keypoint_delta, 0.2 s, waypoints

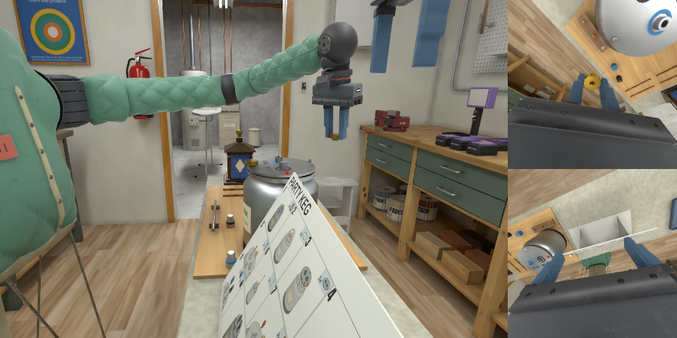R 176 -33 374, 0 100 0, -2 0 -100, 110. L 207 110 719, 9 99 9, -66 -1 75, 28. Base. Camera 1189, 0 27 96, 100 -1 0

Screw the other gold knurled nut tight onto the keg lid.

R500499500500500500500500500 L486485491492500490494500523 B500500500
